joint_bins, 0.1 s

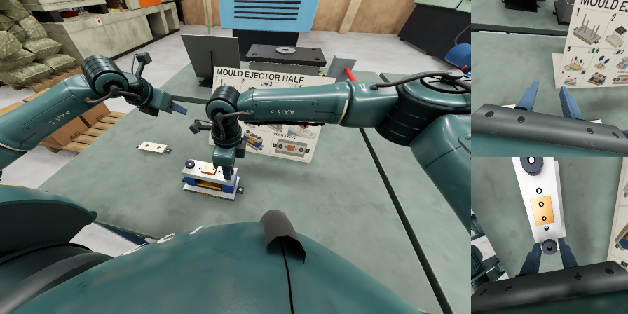R joints 95 -2 -98 90 -85 83 -1, 373 97 965, 0 -1 -100, 100 4 0, 34. L joints 44 70 -33 120 -115 67 27, 511 304 1059, 68 -19 -71, -27 -96 0, 42. Torso joints 413. Base. Head 13 48. Camera 106 17 1338, 65 15 -75, 22 -98 0

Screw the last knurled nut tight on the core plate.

127 128 129 129 126 129 89 80 128 128 128 128 128 128 128 98 128 128 128 128 128 128
